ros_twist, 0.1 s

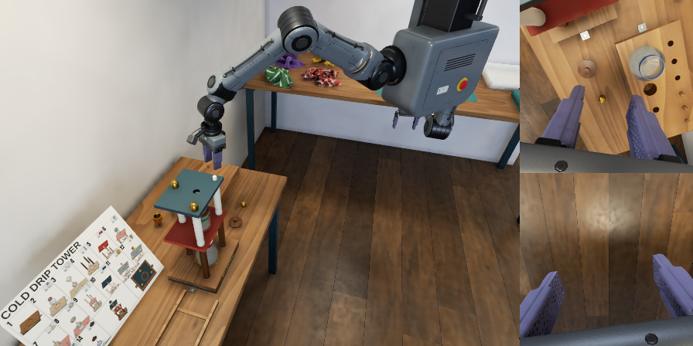R 329 -379 791, 0 0 -100, 58 82 0, 94. L 183 778 1047, 1 6 -100, 97 23 3, 46. Base. Camera -756 1069 1763, 70 -35 -62, -46 -89 -1

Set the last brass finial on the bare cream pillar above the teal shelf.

right_twist: {linear: {x: 0.000, y: 0.000, z: 0.000}, angular: {x: 0.00, y: 0.00, z: 0.00}}
right_gripper: {position: 0.094}
left_twist: {linear: {x: 0.045, y: -0.116, z: -0.201}, angular: {x: -0.03, y: 0.02, z: 0.71}}
left_gripper: {position: 0.046}
cmd_vel: {linear: {x: 0.000, y: 0.000}, angular: {z: 0.00}}
